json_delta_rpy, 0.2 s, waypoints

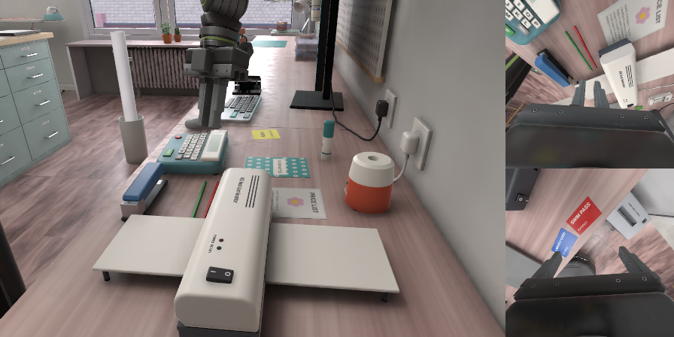R 640 -234 850, 0 0 -100, 0 -100 0, 110. L 275 423 898, 17 -32 -93, 96 25 9, 15. Camera 784 108 1094, -70 57 -44, 63 78 0

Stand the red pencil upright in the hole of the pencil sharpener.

{"right": {"position": {"x": 0.1, "y": -0.1, "z": -0.1}, "rotation": {"roll": 0.0, "pitch": -0.1, "yaw": 0.0}}, "left": {"position": {"x": -2.3, "y": -0.2, "z": -13.2}, "rotation": {"roll": -1.7, "pitch": 0.8, "yaw": 9.0}}}
